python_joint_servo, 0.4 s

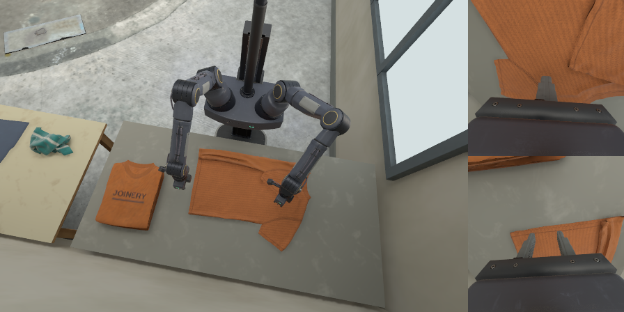R joints -11 53 -24 77 -2 51 -92, 566 -235 933, 0 -1 -100, -100 0 0, 45. L joints 25 52 27 84 -57 49 -87, 567 265 904, 14 0 -99, -89 43 -13, 0. Torso joints 591. Base. Camera 841 26 2069, -38 -3 -92, -17 98 4
right.servo_j([-0.191, 0.924, -0.413, 1.344, -0.036, 0.894, -1.611])
right.gripper.move(0.045)
left.servo_j([0.438, 0.915, 0.478, 1.474, -0.988, 0.863, -1.522])
left.gripper.move(0.000)
torso.move(0.591)
base.move(0.000, 0.000, 0.000)

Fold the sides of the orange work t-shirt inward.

right.servo_j([-0.196, 0.912, -0.415, 1.362, -0.038, 0.887, -1.610])
left.servo_j([0.440, 0.903, 0.478, 1.492, -0.990, 0.857, -1.514])
base.move(0.065, 0.000, 0.002)
